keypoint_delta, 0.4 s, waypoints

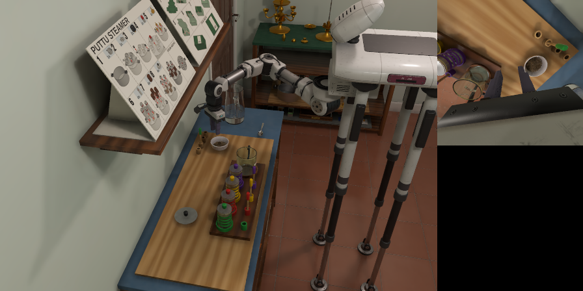R -41 1128 1623, 1 100 -1, -54 2 84, 34. Base. Camera 2113, -1 60 80, 100 2 0

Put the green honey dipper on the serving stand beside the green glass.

R415533611498500499498500499 B500500500
